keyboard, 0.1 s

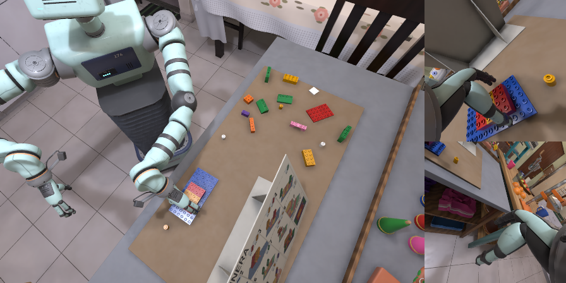R -533 728 147, 0 100 0, 37 0 -93, 76, tips 12 -5 104, 17 84 105, 3 84 105. L -145 771 131, 0 100 -2, -91 1 41, 80, tips 8 6 103, 18 -86 105, 4 -87 105. Base. Camera 819, -5 90 44, 100 6 0

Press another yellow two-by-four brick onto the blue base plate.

L> r1 index 0 1 0 middle 0 2 -1
